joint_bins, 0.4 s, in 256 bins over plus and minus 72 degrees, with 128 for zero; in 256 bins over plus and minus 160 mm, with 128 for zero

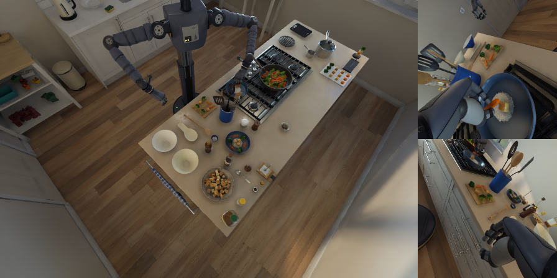R joints 32 91 -68 112 113 -28 -58, 369 -365 1029, 0 0 -100, 57 82 0, 16, tips 15 31 124, 21 62 125, 4 63 125, -13 63 122, -27 65 109. L joints 16 76 -41 112 91 -39 -60, 431 308 1031, 23 6 -97, -28 96 -1, 1, tips 15 -36 124, 16 -59 125, 7 -44 67, -10 -42 60, -21 -41 54. Torso joints 906. Base. Camera 1322 -398 2210, -38 19 -91, 39 92 3

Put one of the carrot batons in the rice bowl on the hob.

128 128 128 128 128 128 128 43 128 128 128 128 128 128 128 128 128 128 128 128 128 128 128 120 133 131 118 150 131 101 0 128 128 128 128 128 128 128 128 128 128 128 128 128 128 128 128 128 128 128
